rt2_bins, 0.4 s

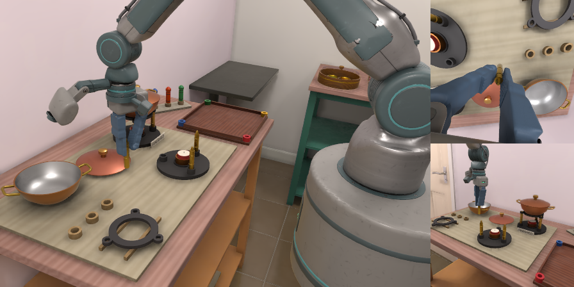R 589 190 124, 0 1 -100, 25 97 1, 13. Camera 11 726 550, 45 -77 -46, -84 -54 8

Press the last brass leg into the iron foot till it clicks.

0 130 53 130 127 127 114 255
